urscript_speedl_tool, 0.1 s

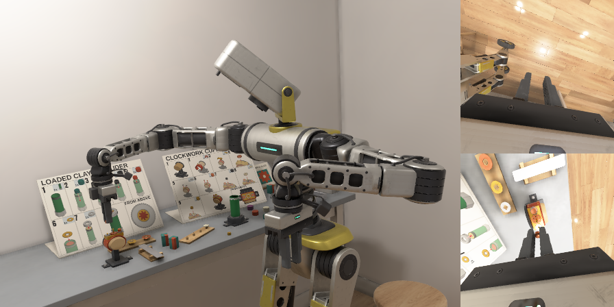R -444 484 1456, 1 100 0, 57 0 -82, 11. L 103 452 972, 0 100 0, -73 0 -68, 25. Base. Camera 645, -2 20 98, 100 8 0

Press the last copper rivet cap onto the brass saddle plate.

speedl(in_tool([-0.001, 0.005, 0.047, -0.01, 0.02, -0.04]), a=5) # right
rq_move(255) # right
speedl(in_tool([0.000, 0.000, 0.000, 0.00, 0.00, 0.00]), a=5) # left
rq_move(197) # left
set_base([0.000, 0.000, 0.00])
